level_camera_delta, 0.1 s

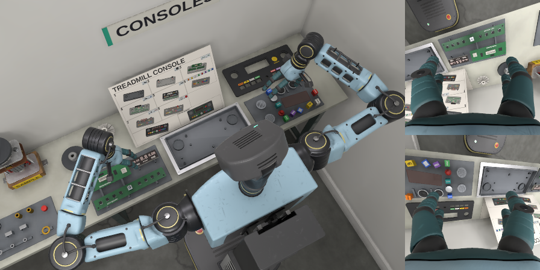R 290 1182 688, -24 96 -10, -81 -26 -52, 112, tips 19 -66 131, 19 66 131, -19 66 131, -19 -66 131. L -294 1178 380, 0 100 0, -98 0 -19, 112, tips 19 66 131, 19 -66 131, -19 -66 131, -19 66 131. Base. Camera 1435, 0 92 38, 100 0 0

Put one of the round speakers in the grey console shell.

R560502521509492485500t500500500i500500500m500500500r500500500 L500500500 B500500500
